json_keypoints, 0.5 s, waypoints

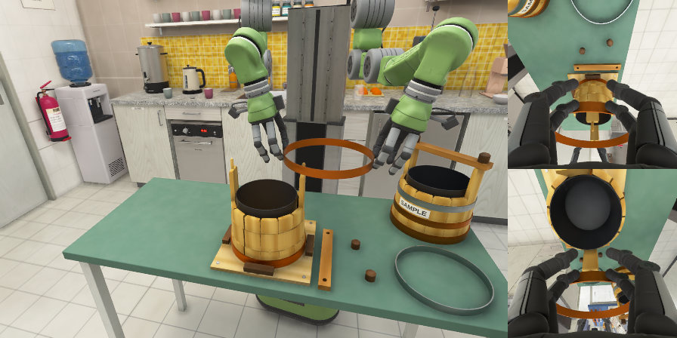R 555 33 1095, -2 28 -96, -100 -7 0, 40, tips 19 -28 146, 18 28 147, -18 28 147, -18 -28 146. L 540 288 1096, 2 -29 -96, 100 7 0, 40, tips 18 28 147, 18 -28 147, -18 -29 147, -18 29 146. Base. Camera 1203 243 1370, -83 -35 -43, -37 93 -4
{"right": {"points": [557.9, -0.1, 1209.7, 585.2, 35.3, 1094.4, 525.4, 31.3, 1094.6], "thumb": [18.7, -28.0, 146.3], "index": [18.4, 27.8, 146.9], "middle": [-18.4, 28.3, 146.6], "ring": [-18.4, -28.5, 146.3]}, "left": {"points": [537.5, 322.9, 1211.1, 569.7, 290.4, 1096.1, 509.9, 286.3, 1096.2], "thumb": [18.5, 27.9, 146.8], "index": [18.4, -28.1, 146.7], "middle": [-18.4, -28.5, 146.6], "ring": [-18.4, 28.8, 146.3]}, "base": [0.0, 0.0, 0.000]}

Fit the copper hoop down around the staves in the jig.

{"right": {"points": [557.7, -1.7, 1211.4, 585.2, 35.5, 1096.7, 525.7, 32.1, 1096.9], "thumb": [18.7, -27.4, 146.3], "index": [18.4, 27.9, 146.9], "middle": [-18.4, 21.7, 145.6], "ring": [-18.4, -27.1, 146.6]}, "left": {"points": [537.6, 314.2, 1212.6, 569.8, 280.7, 1098.0, 509.7, 277.2, 1097.9], "thumb": [18.5, 28.0, 146.8], "index": [18.4, -28.3, 146.8], "middle": [-18.4, -26.4, 146.6], "ring": [-18.4, 21.8, 145.3]}, "base": [2.1, -29.1, -0.202]}
